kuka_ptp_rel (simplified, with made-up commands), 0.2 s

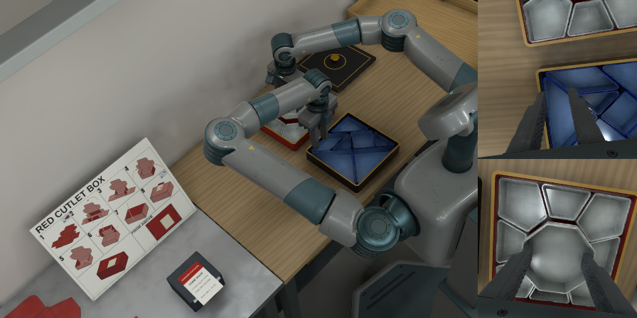R joints 99 5 -99 66 -79 86 -41, 694 34 959, 0 0 -100, 98 19 0, 73. L joints 108 25 -103 117 -78 78 -80, 498 65 976, 0 0 -100, 19 -98 0, 33. Torso joints 663. Base. Camera -387 722 2419, 55 -23 -80, -56 -81 -15

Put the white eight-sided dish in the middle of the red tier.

R: PTP_REL {A1 -0.31, A2 0.06, A3 -0.14, A4 0.27, A5 -0.23, A6 -0.32, A7 0.21}
R: GRIP(76.4)
